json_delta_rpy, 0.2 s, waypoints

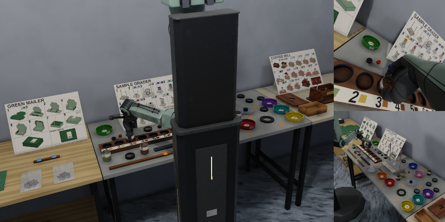R 481 245 60, 0 0 -100, 99 -16 0, 40, tips 20 24 148, 31 83 150, 8 84 149, -14 52 68. Base. Camera -1153 386 957, 88 -20 -42, -25 -97 -6

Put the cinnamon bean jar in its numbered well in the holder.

{"arm": {"position": {"x": -0.1, "y": 0.0, "z": -1.4}, "grip": 0.22, "thumb": {"thumb_x": 1.0, "thumb_y": 13.0, "thumb_z": -2.0}, "index": {"index_x": -1.0, "index_y": -5.8, "index_z": -1.1}, "middle": {"middle_x": -0.1, "middle_y": -6.1, "middle_z": -1.7}, "ring": {"ring_x": 0.0, "ring_y": 0.1, "ring_z": 0.0}}}
